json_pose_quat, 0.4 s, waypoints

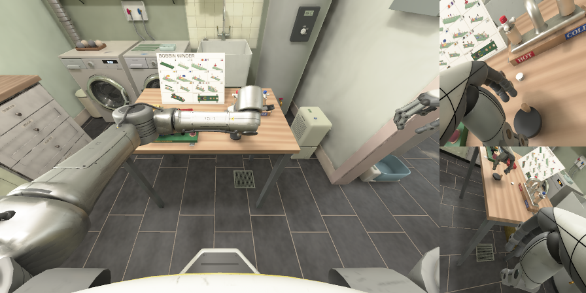R 492 -616 203, 0 0 -100, 57 82 0, 29, tips 15 28 134, 25 73 135, 7 73 135, -11 43 71. L 647 -81 66, 0 0 -100, -96 -28 0, 64, tips 12 -11 134, 26 -91 135, 7 -91 135, -11 -43 71. Base. Head 0 48. Camera 134 -3 513, 67 0 -75, 0 -100 0
{"right": {"position": [0.492, -0.616, 0.203], "rotation": [0.001, 0.300, 0.954, -0.001], "gripper": 0.029, "thumb": [0.015, 0.028, 0.134], "index": [0.025, 0.073, 0.135], "middle": [0.007, 0.073, 0.135], "ring": [-0.011, 0.043, 0.071]}, "left": {"position": [0.647, -0.081, 0.066], "rotation": [0.002, -0.799, 0.602, -0.001], "gripper": 0.064, "thumb": [0.012, -0.011, 0.134], "index": [0.026, -0.091, 0.135], "middle": [0.007, -0.091, 0.135], "ring": [-0.011, -0.043, 0.071]}, "base": [0.000, 0.000, 0.000], "head": [-0.001, 0.838]}

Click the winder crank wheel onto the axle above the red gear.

{"right": {"position": [0.493, -0.616, 0.203], "thumb": [0.014, 0.027, 0.134], "middle": [0.007, 0.074, 0.135], "ring": [-0.011, 0.044, 0.071]}, "left": {"position": [0.647, -0.079, 0.024], "gripper": 0.063, "thumb": [0.013, -0.011, 0.134], "index": [0.025, -0.091, 0.135], "ring": [-0.011, -0.044, 0.071]}, "head": [-0.002, 0.838]}
